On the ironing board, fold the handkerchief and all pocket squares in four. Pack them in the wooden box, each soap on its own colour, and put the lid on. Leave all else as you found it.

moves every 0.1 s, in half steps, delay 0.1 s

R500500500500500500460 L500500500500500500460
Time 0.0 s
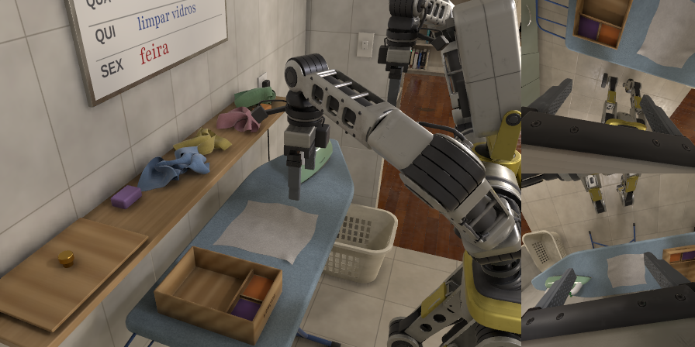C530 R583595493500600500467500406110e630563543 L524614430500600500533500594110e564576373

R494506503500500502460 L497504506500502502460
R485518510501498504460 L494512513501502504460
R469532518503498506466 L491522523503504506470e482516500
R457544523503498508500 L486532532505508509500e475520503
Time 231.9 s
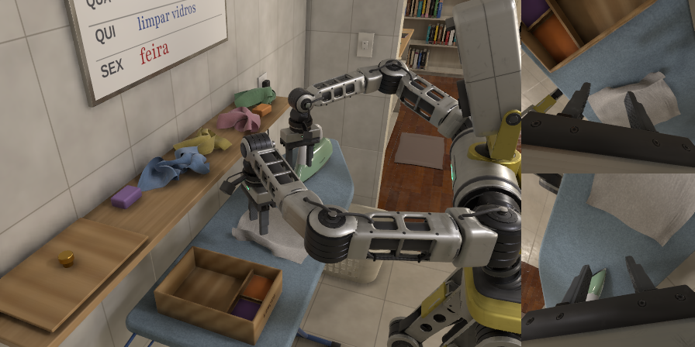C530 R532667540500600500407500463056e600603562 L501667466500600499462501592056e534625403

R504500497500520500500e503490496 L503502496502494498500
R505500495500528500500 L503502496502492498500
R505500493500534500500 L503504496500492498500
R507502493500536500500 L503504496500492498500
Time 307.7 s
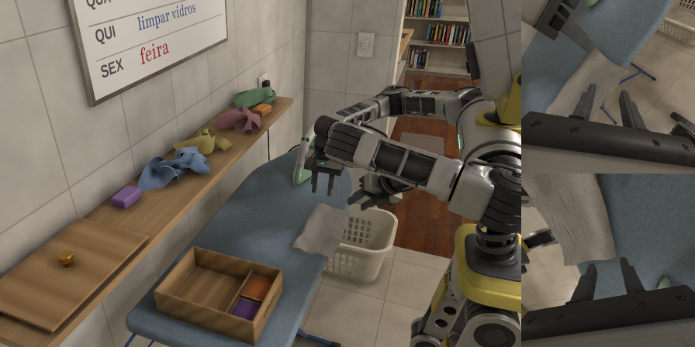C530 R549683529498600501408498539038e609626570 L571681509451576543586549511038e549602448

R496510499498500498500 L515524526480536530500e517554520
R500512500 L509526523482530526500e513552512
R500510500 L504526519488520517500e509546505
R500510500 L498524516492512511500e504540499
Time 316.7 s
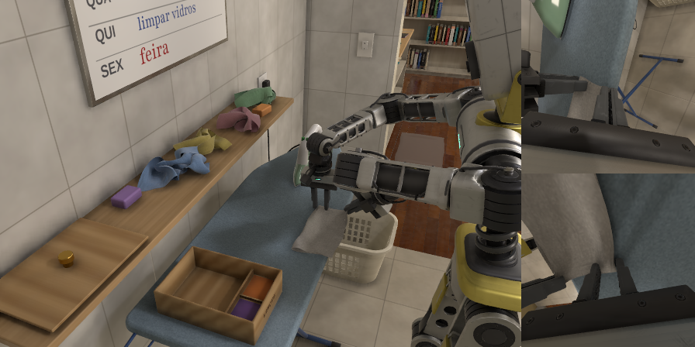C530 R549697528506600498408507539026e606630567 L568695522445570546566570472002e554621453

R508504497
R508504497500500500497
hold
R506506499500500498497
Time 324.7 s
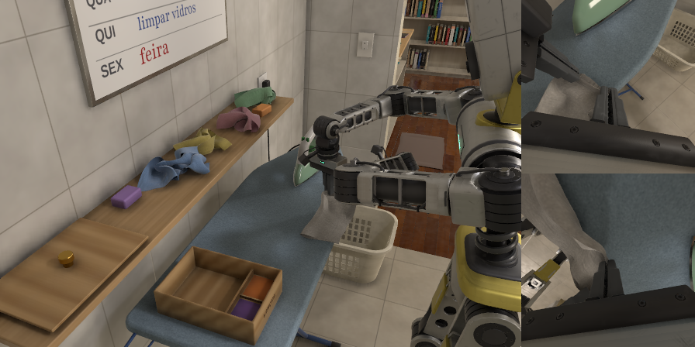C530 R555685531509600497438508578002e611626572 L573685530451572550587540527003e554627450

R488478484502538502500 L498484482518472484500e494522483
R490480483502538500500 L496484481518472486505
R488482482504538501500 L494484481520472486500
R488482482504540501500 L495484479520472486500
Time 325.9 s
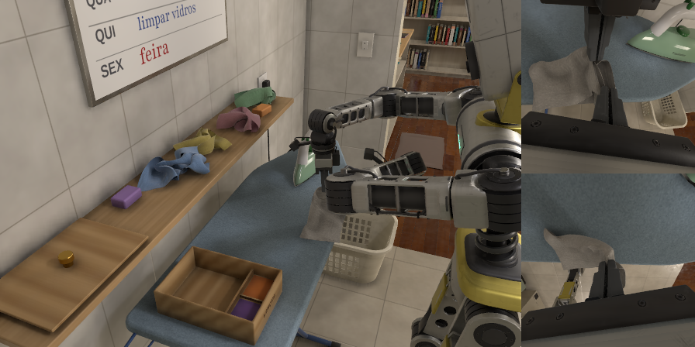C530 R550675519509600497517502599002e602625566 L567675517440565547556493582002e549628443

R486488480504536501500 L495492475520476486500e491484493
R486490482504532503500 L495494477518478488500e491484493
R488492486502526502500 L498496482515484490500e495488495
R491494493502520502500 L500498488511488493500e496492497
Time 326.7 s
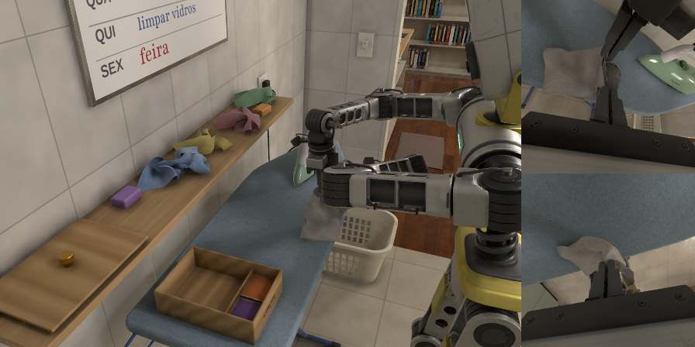C530 R547672514509600497546499589002e597625562 L565673511436562545536473589002e546623441

L504500501
R494500497502508502500 L503502496505498495500e498496498
R493500493502514502500 L501502490509492493500e496492497
R491500489502522502500 L500504484511486491500e496492497
R492502485502528502500 L498506482516482488500e495488495
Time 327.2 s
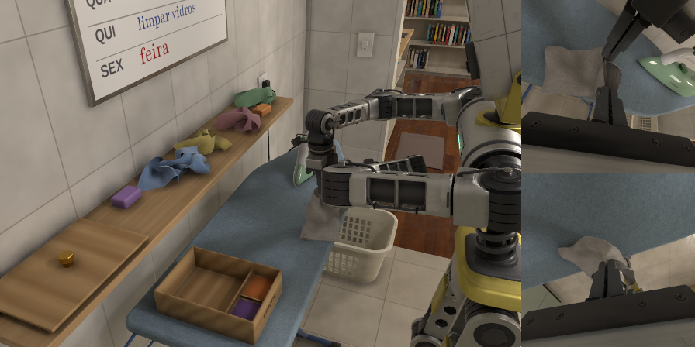C530 R547673513509600497550498586002e597626562 L564673510436562545533469589002e546622441

R490504481502532502500 L497506479520480486500e495490493
R491506479502534502500 L495506477520478486500e493492491
R490506481504536503500 L495508475520476486500e493488493
R490506481504536503500 L495510477522476487500e495488495
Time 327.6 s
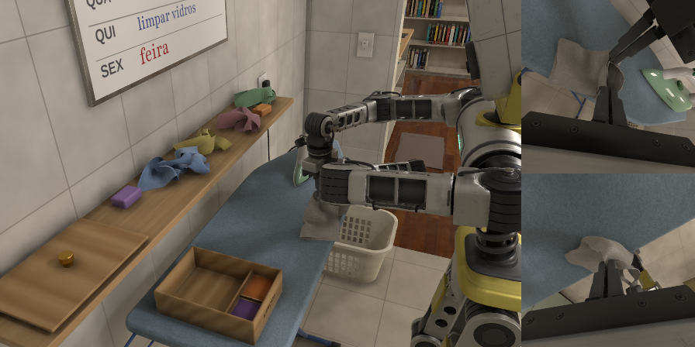C530 R546674509508600497568497573002e595627559 L563674506434562543516455588002e544620439

R488508480502536500500 L495510477522478487500e495490493
R488508480502536500500 L495510477520478485500e495494491
R488508480502536500500 L495512479520478485500e497494494
R488510480502536500500 L495512479522476487500e497494496
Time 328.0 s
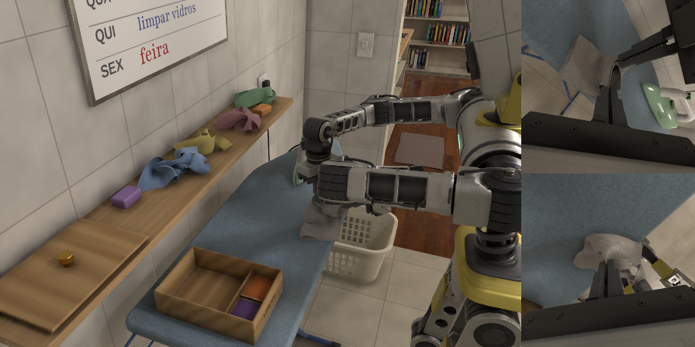C530 R544675505508600497585495553002e592629556 L561676501433561541496442581002e543618438

R488512482502538500500 L495512479522476487500e497494496
R490512483502538500500e492502487 L493512479522476487500e495494495
R490510483502538500500 L494512481524476485500e499494496
R490510485504538501500 L494514483524476485500e497498494
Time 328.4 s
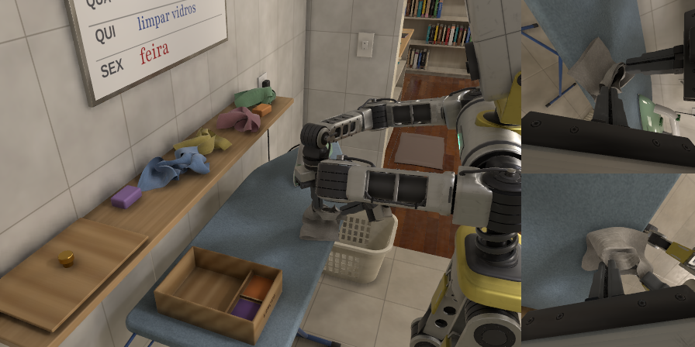C530 R543678501508600497596493529003e590630553 L559679497431562539476431568002e543617437

R490512485504538501500 L494514483524476485500e497498494
R492512485502538500500 L494514483524476487500e498496498
R492514487502538500500 L496514485524476487500e502496502
R492514487502536500500 L496514485522476487500e502496502
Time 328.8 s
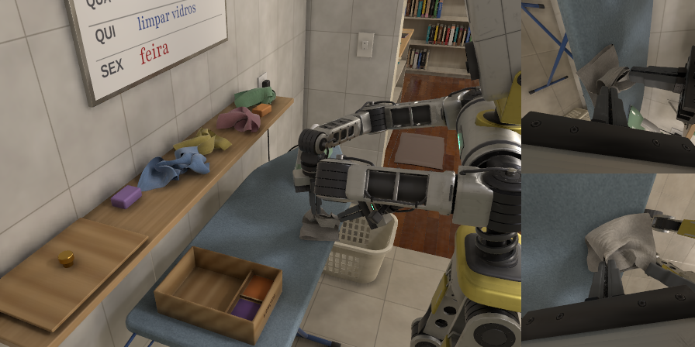C530 R541680498508600497600492501003e588632550 L557682493431562537458424549002e542616436

R492516485502532500500 L494516483520478488500e500502498
R492520485502528502500 L494522483515480492500e499510496
R490524485502520502500 L494526483511484495500
R490528485500512500500 L496528483506488497500
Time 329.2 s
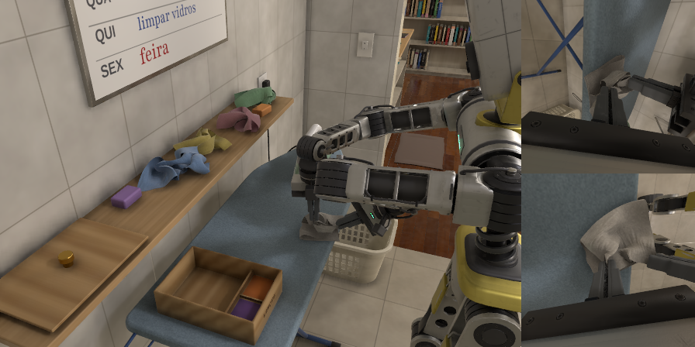C530 R540684495508600497598492480003e587634547 L556685490430562535447422532002e542617436

R492526487500508500500 L496526483503492496500
R493518491500506502500 L498520488
R495508495 L501512494500498498500
L502504498
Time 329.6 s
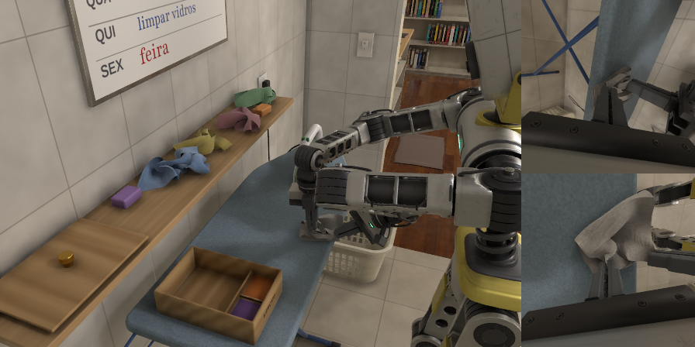C530 R538689492508600497595491471003e586636544 L554691486428562531443422524002e542621434

hold
hold
R498498502500494502500
R498496502500486502500 L504498501498502500500
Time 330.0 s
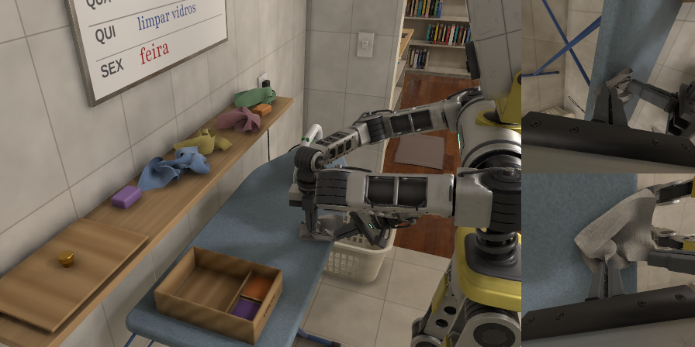C530 R538690492508600496595492471003e586636544 L554691486428562530442422524002e542621434

R497496504500478502500 L504496503
R497494504498472502500 L503496504498504502500
R499492506497466504500 L501496504496504501500
R499492506497462504500 L501494504496504501500
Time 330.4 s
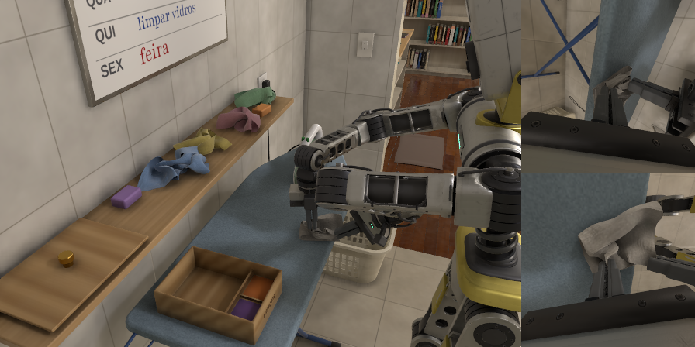C530 R538689493508600497599492489003e586635544 L555690487428562531444422526002e542621435

R499492506496462501500 L503492504496504501500
R501492506496462499500 L503494504496504503500
R501492506498462502500 L501494504496504503500
R501494504498460502500 L501494504494504501500
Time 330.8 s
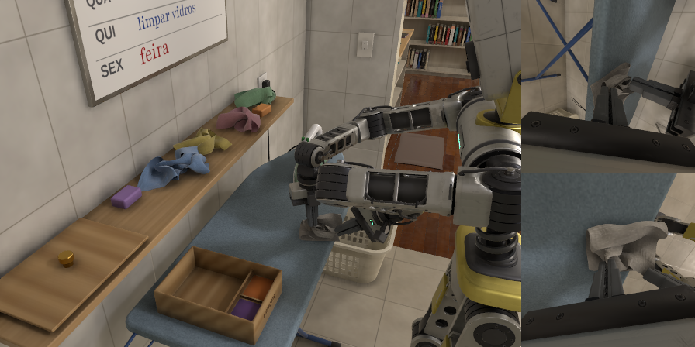C530 R538687494508600496598493518002e586634546 L555689488428562531446421530002e543619436

R503494504498462502500 L501494504494504501500
R503494506498462502500 L501494504496504501500
R501494506498462502500 L501492504496504501500
R501494506498464500500 L501494506496504503500
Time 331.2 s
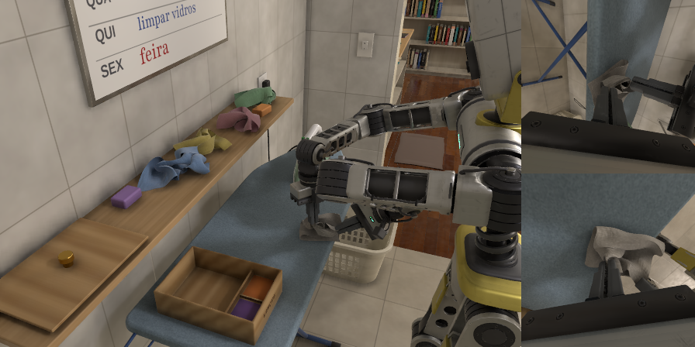C530 R539686495507600497590495542002e587632547 L555688488428562530448422535002e543618437

R501492506498464500500 L501494506496504503500
R503494506496464501500 L501494504496506501500
R503494504496464501500 L501494504494506501500
R503494506498464502500 L501494506494506503500
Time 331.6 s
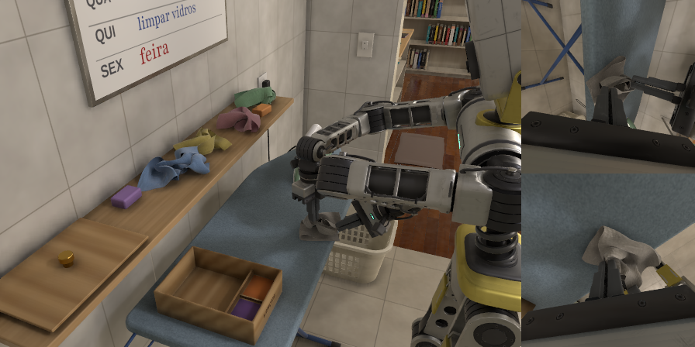C530 R539684496507600497573497568002e587630549 L556686490428562531451423540002e543616439

R501494506498464502500 L501494506494508503500
R501494506498464502500 L503494506494508503500
R501494506498464500500 L503494506494508503500
R503494506498462500500 L503494506494508503500
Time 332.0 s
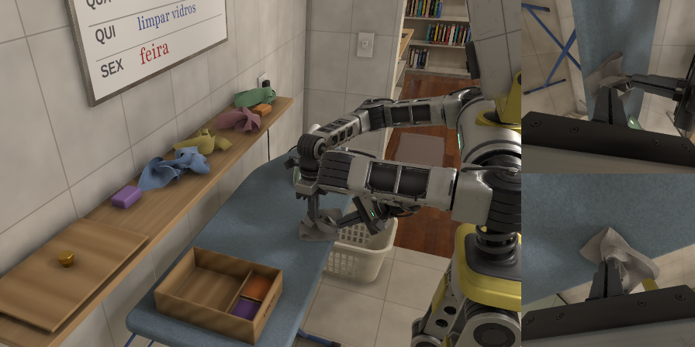C530 R540683498507600497551499586002e587629550 L556685491428562532455424546002e544614440

R503494506496462501500 L503494506492510503500
R503494506496462501500 L503494506492510503500
R501494508498462502500 L501494506494508503500
R501496508498462502500 L501494506494508503500
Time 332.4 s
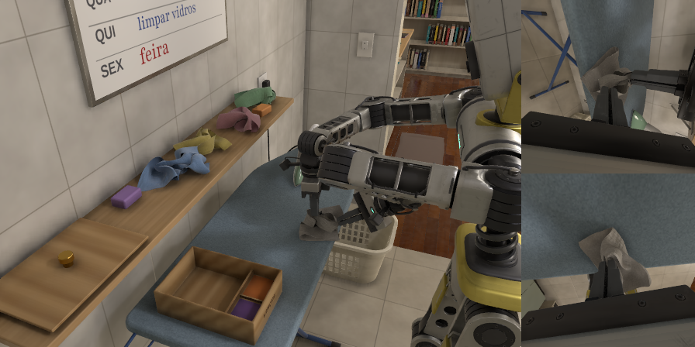C530 R540682499507600497525501597002e588628551 L557684492429562533461425554002e544611441

R503494506498462502500 L503492506494508503500
R503494506498462500500 L505492509494508503500
R503496506498464500500 L503494506494508503500
R503496506496468501500 L501496506494508503500
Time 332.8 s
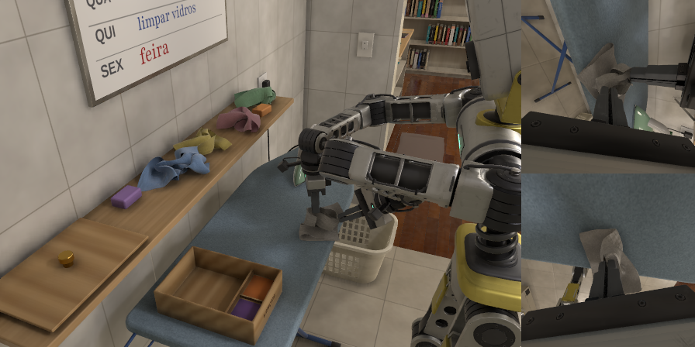C530 R541680501508600497496503600002e588626553 L558682494429561535466427559002e545609443

R501496504498476502500 L501496504494506503500
R499498504500484500500 L501498504496504501500
R500500502500492500500
L500500500
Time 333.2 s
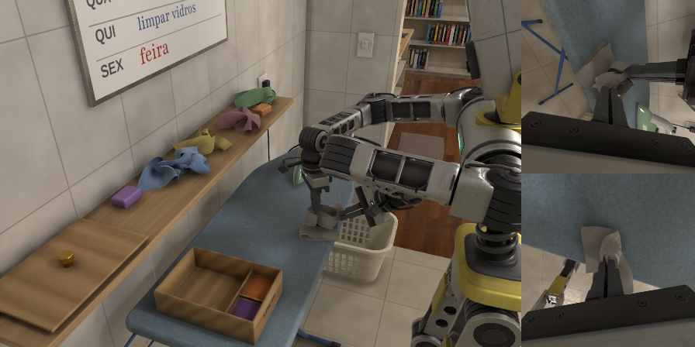C530 R541680502507600497480504598002e589625554 L558682495430562535470429563002e546607444

hold
hold
hold
R502496502500496500500 L501496504496504501500
R503490504498492500500 L503490508491510505500
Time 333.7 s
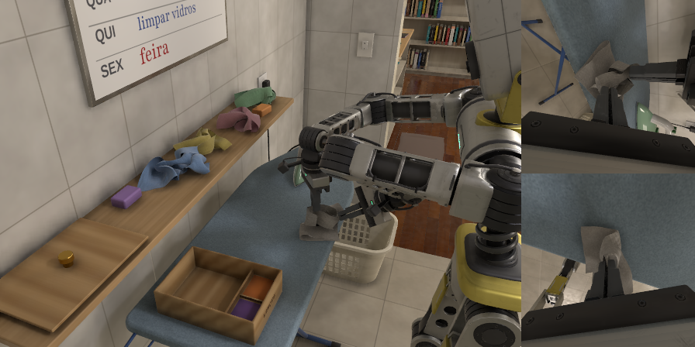C530 R541680502507600497479504598002e589625554 L558681495430562535470429564002e546607444

R505484509498488500500 L506484513487516508500
R506482513498484500500 L508480515483520510500
R506480515498480500500 L510478519478522511500
R506480517498480500500 L509478521478524511500
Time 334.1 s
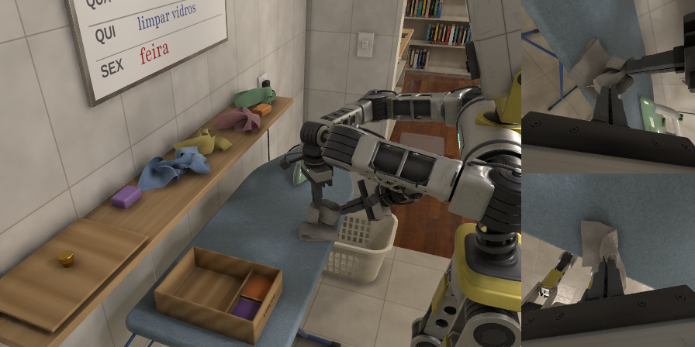C530 R543676504508600496469506595002e590624556 L559678498430561537483435574002e547603446

R508482517498480500500 L509482521476526511500e511482509
R508486517498480500500 L509486521476526513500e502496502
R506490517500482500500 L509488521478526513500e503494504
R508492517500484500500 L509492521478526513500e505494507
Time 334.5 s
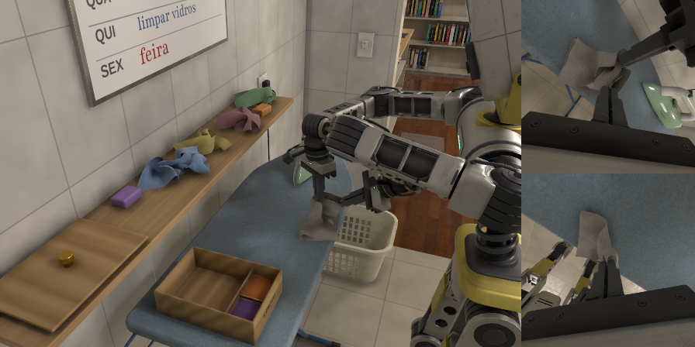C530 R544673507508600496457507590002e592622559 L561674502431561539501447585002e550599448

R508494517498486502500 L509494521478526511500e507500507
R508496517498486502500 L509496521478524511500e505498507
R508496519500488500500 L509496521478524513500e507500509
R508496519500488500500 L511496522478526513500e505506507
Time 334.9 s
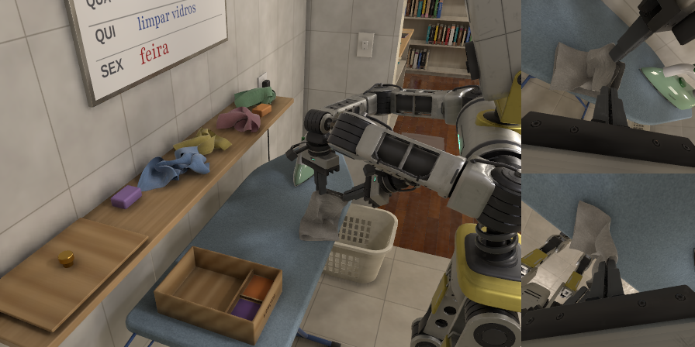C530 R546672511508600496447507584002e595621561 L563673507433561542523463590002e551598450

R508498519498488500500 L510496519478526513500e498510500
R508496519498488500500 L510496519478526511500e496510497
R508498519500488500500 L509498521478526511500e503500504
R508498519500488502500 L509500521478526513500e505500507
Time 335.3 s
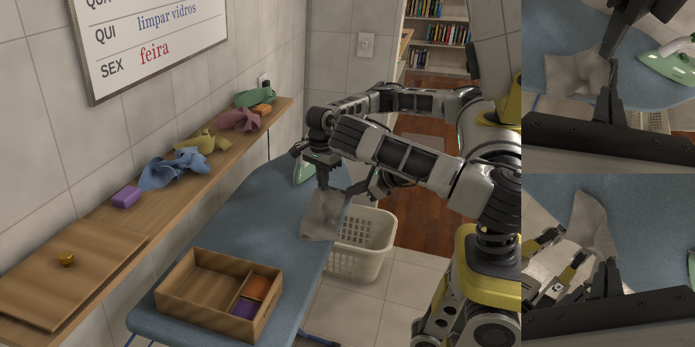C530 R548671516509600496439508578002e598620564 L565672512436562545545483587002e551600450

R508500519500488502500 L509500521478526513500e505504507
R508500519500488500500 L509500521478526513500e505502507
R508502517498488500500 L509502521478526511500e503502504
R508506519498488500500 L510506519478528511500e498512500
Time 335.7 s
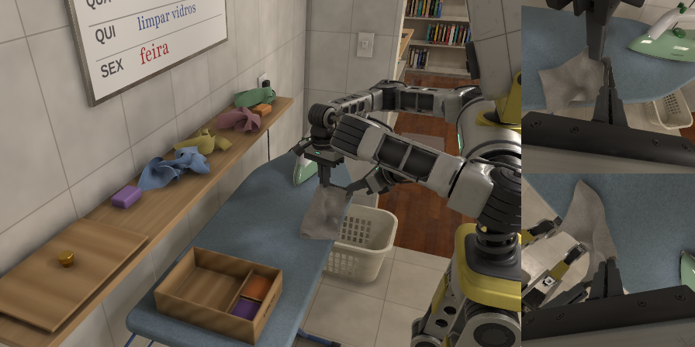C530 R550671520508600497432508572002e601620567 L567672517439563547563503578002e553600452

R508510519500488502500 L510510519480528512500e498516500
R508512519500486502500 L508514519480528512500e500516502
R510514519500486500500 L510514519478528513500e507512509
R508516519498488500500 L510516519478526513500e507512509
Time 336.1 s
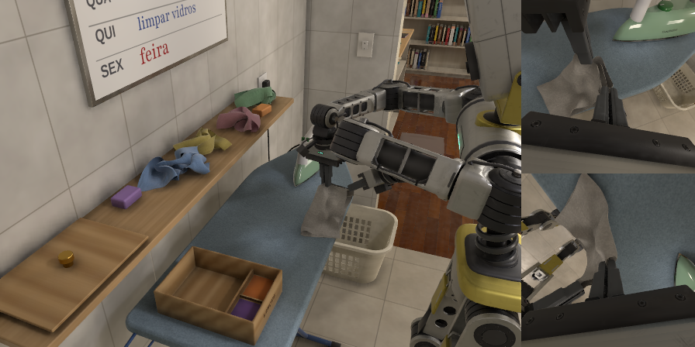C530 R551673524508600497425508565002e604621569 L569674521443565550576520561002e553603452

R508520519498488500500 L510518519480528512500e503520504
R508520519500486500500 L508518519480528512500e498524500
R508518519500486500500 L508518519480528512500e500522502
R508518517500486502500 L510520519480528512500e504522503
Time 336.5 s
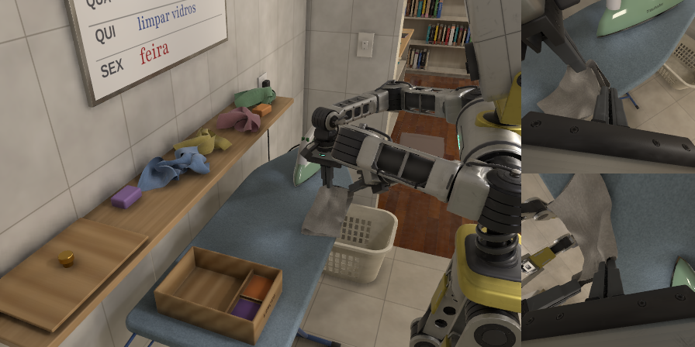C530 R553677528508600497418509557002e608622571 L571678525447568551584536540002e553607454

R508520519498486502500 L510522519483528510500e504526503
R508520519498486500500 L508520519483530510500e502528500
R508524517500486500500 L510524519482530512500e500528498
R508526517500486500500 L510526519482530512500e506530503
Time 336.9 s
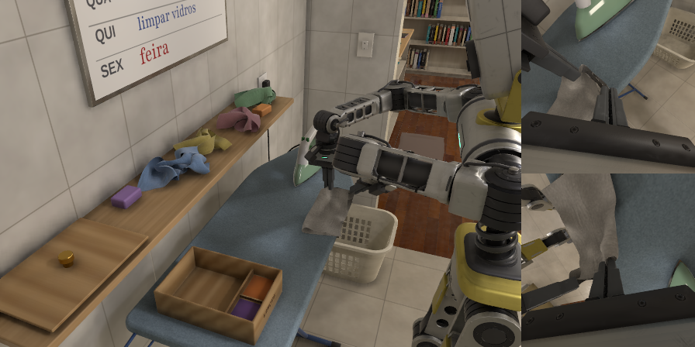C530 R555682532508600496413509548002e611622573 L573683530453571552587547515002e554612454

R508526519498486502500 L510526519484530512500e506524503
R508530517498486502500 L508528519484530512500e508528503
R508532515500486500500 L508528517482528512500e508526503
R504530513500488500500 L508526515485524510500e513518510
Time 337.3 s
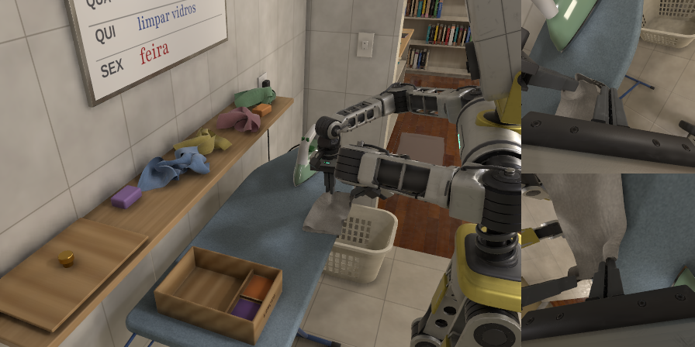C530 R557688536508600496408509538002e614624574 L575689534458573553583555490002e555618454

R505528511500490500500 L506522513487518508500
R503520508500492502500 L505516509491514505500
R501510504 L503508504
R500504500
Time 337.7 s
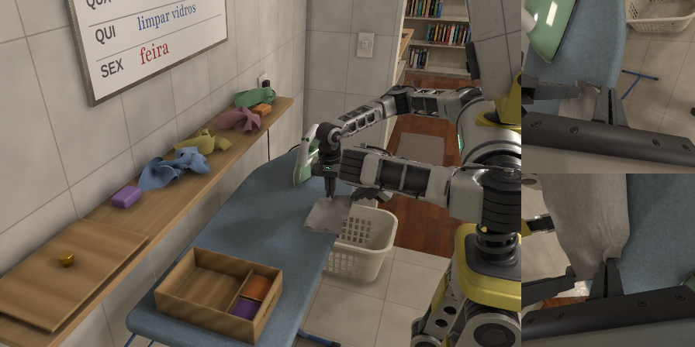C530 R558693538508600497406508532002e616626574 L576693536460575552577559475002e558620456

hold
L500502500
R500500500500500500528 L500502500500500500528
hold
R500500500498500498500
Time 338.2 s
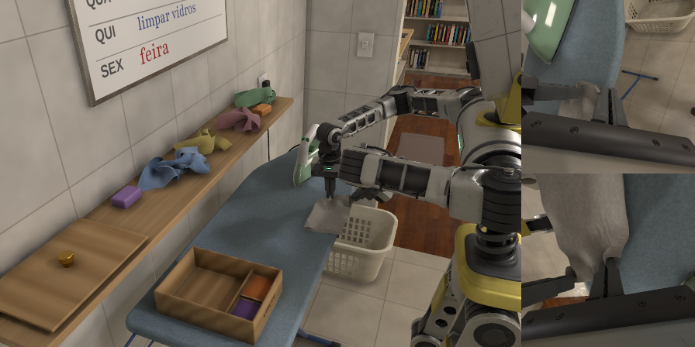C530 R558693538508600497406508532002e616626574 L576693536460575552577558475002e558620457

hold
L496498501
R500496500 L496496501498500500500
R500494502 L498494500
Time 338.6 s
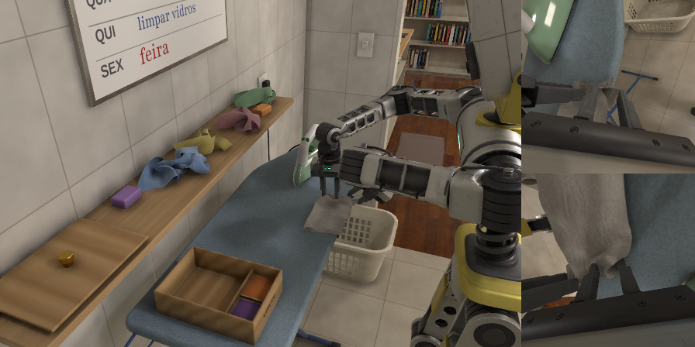C530 R558693538509600496406510532030e615626574 L576693536460575552577558475030e558620457

R500488502502500502500 L507490495
R500482502 L511484489498500500500
R498472502502500502500 L516476484498500498500
R497462504501500504500 L515470480501500496500
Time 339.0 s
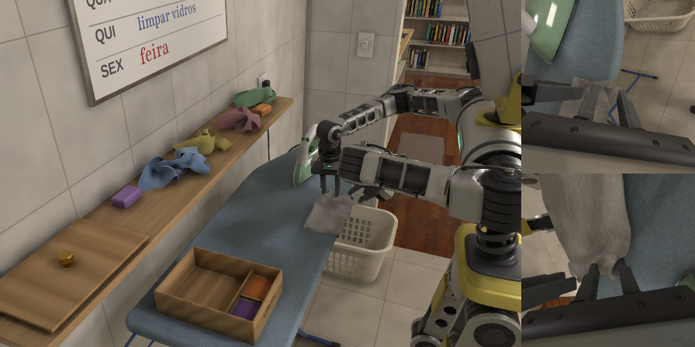C530 R558691538508600497406508532030e616625574 L577691535460576551577558474030e557618457

R501454506499502506500 L509464477503498492500
R507448511495504507500 L501460478506496485500
R514438518493506507500 L493456473511496479500
R521430527491506507500 L488450468513496476500e450490435
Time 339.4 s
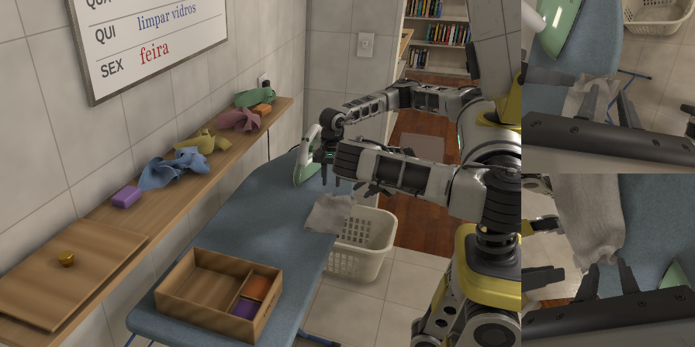C530 R558681540503600496406504533030e619621577 L579683531465577553581553476030e553614452

R528424532489506509500 L489446464514496472500
R530424536489506509500 L487446462516496470500
R530430536489506509500 L485448462518498470500
R528436534491504509500 L481452461518502470500
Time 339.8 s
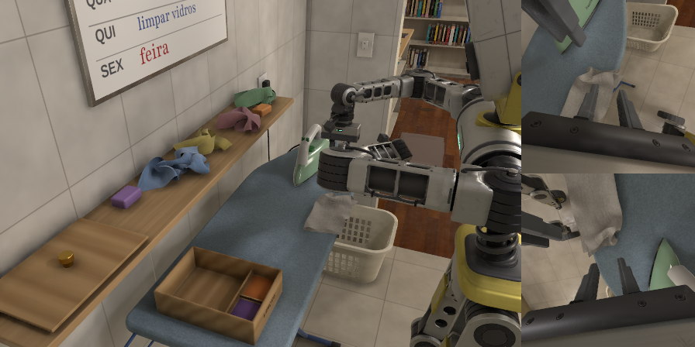C530 R564665546496599488407501537030e632615581 L576672523479577560591537484030e542612437

R528438534491500509500 L477456459518504470500
R528440534491500509500 L475456458520506470500
R528444534491500509500 L475458458520506472500
R526452532493498507500 L475464460517506476500
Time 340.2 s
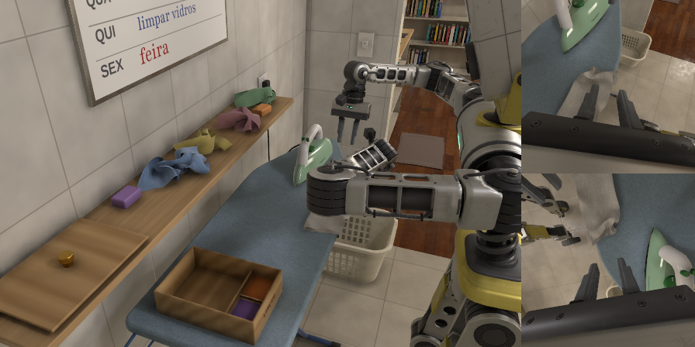C530 R570651554489598481408497539030e645611583 L572661514498571571597518485030e535611415

R521464527495498505500 L478472467515506482500
R516474518496500503500 L483480478510504487500
R509488509498500502500 L491492489505502493500
L498498498
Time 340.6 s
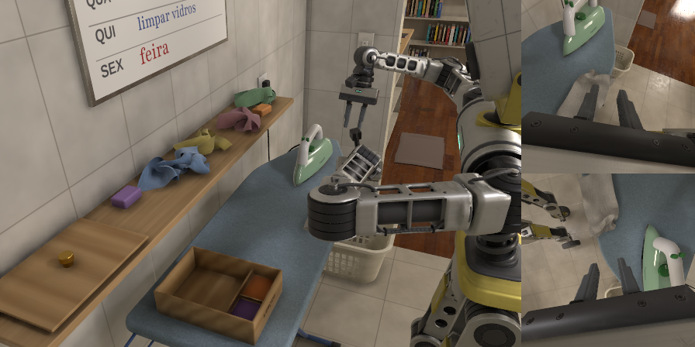C530 R575642559484596477408494539030e652608582 L567655507511562578598505483030e534609398

hold
hold
hold
L500500500500500498500
L502500500499498494500
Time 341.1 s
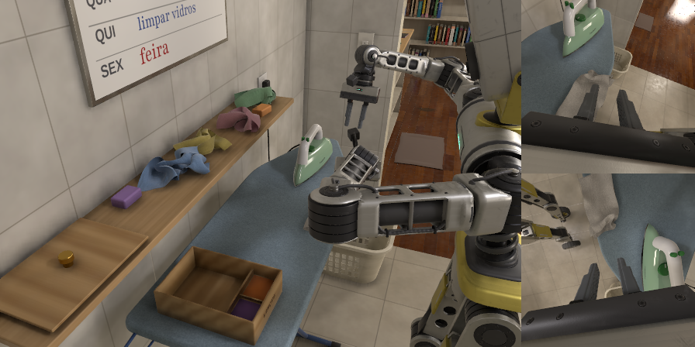C530 R575642560484596477408494538030e653608582 L567654506511561578598504482030e534609397

L504500499499496490500
L510498499500494486500
L514498500499490480500e500504500
L516498500498488471500
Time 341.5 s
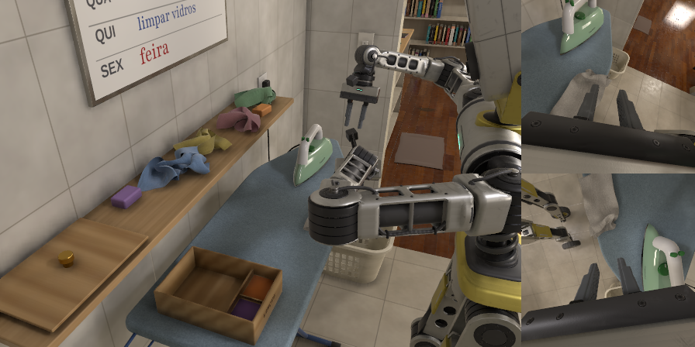C530 R575642560484596477408494538030e653608582 L568654506514561578599497485030e534610397

L518496498496488467500e500502498
L520494499497486461500e501504496
L522492499496484457500e501506496
L524490499494480451500e501508496
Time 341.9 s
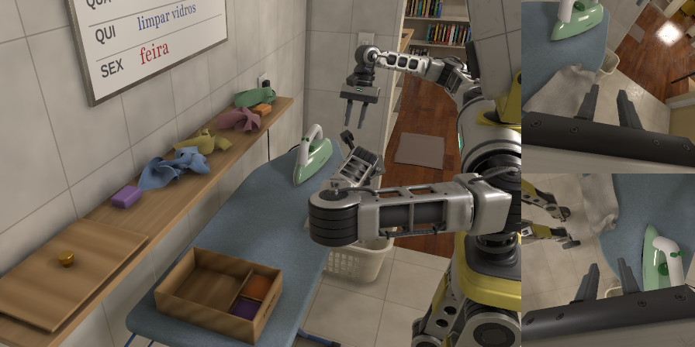C530 R575642560484596477408494538030e653608582 L572653506521558578596472495030e534611396

L526488499493478447500e501506496
L528484500491478442500e501506496
L530482500490478436500e501506496
L530478502487476432500e501512496
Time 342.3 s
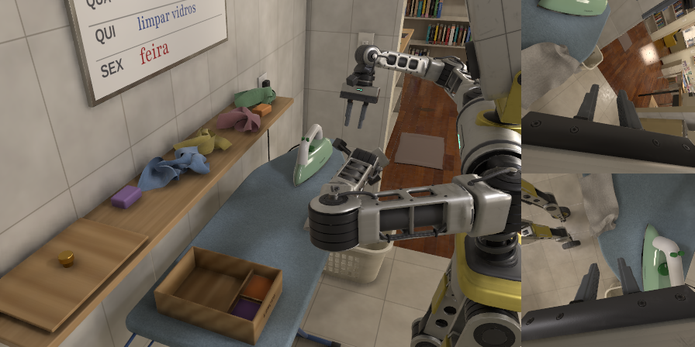C530 R575642560484596477408494538030e653608582 L577651506530553579577437512030e534613396

L528476502485474427500e501512494
L526472501484472423500e501512492
L522470501483472417500e503510494
L520466503479474415500e501510492
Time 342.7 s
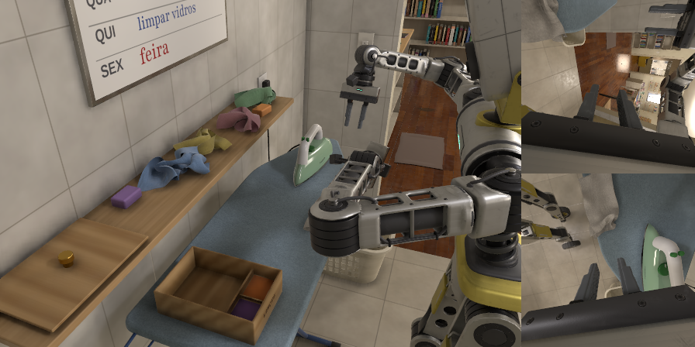C530 R575642560484596477408494538030e653608582 L583645506541542581529410532030e535615395

L516466504478474410500e503516494
R500500500 L511464506476472406500
L507460505474474404500
L503460504473476402500
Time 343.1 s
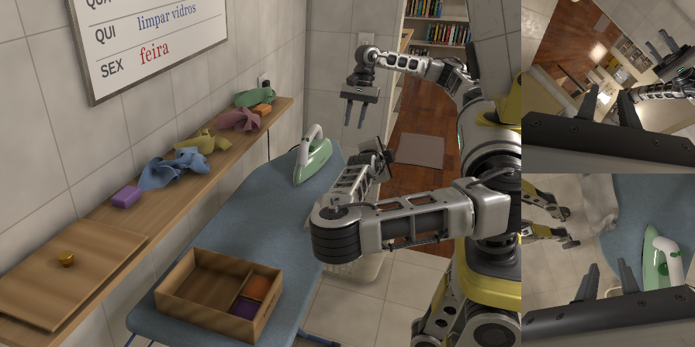C530 R575642560484596477408494538030e653608582 L587638507547526584461421547030e535617393

L497462506471476397500
L489462507470478393500
L483464506470480391500
L479468505470480389500
